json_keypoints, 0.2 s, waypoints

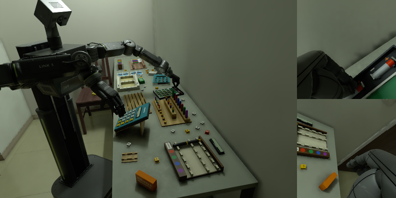R 530 -198 290, -1 0 -100, 100 0 -1, 81, tips 13 -10 103, 18 89 104, 3 90 105, -11 90 102, -24 88 86. L 491 639 34, 0 0 -100, -71 -70 0, 0, tips 12 -37 104, 20 -41 105, 5 -44 105, -9 -35 51, -18 -33 46. Base. Camera 946 -682 640, -42 79 -45, 89 44 -7
{"right": {"points": [530.3, -198.0, 409.7, 479.4, -198.3, 290.0, 580.0, -198.3, 289.5], "thumb": [12.6, -10.4, 103.3], "index": [17.7, 89.0, 104.3], "middle": [3.3, 89.6, 105.3], "ring": [-10.5, 89.9, 102.2], "little": [-23.7, 87.8, 85.8]}, "left": {"points": [490.9, 640.0, 154.1, 483.6, 632.4, 34.2, 497.8, 646.5, 34.1], "thumb": [11.6, -36.8, 104.1], "index": [19.9, -40.8, 105.2], "middle": [5.5, -44.4, 105.2], "ring": [-8.6, -34.6, 51.0], "little": [-18.0, -33.2, 46.0]}, "base": [0.0, 0.0, 0.000]}

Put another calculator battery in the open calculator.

{"right": {"points": [527.5, -199.8, 411.0, 477.0, -199.9, 291.1, 577.6, -199.9, 290.9]}, "left": {"points": [502.1, 594.2, 192.8, 486.2, 576.5, 73.0, 517.6, 610.5, 72.7], "thumb": [12.6, -15.8, 105.1], "index": [20.9, -61.8, 106.2], "middle": [5.5, -61.4, 105.2], "ring": [-8.6, -34.6, 52.8], "little": [-18.0, -33.2, 49.0]}}
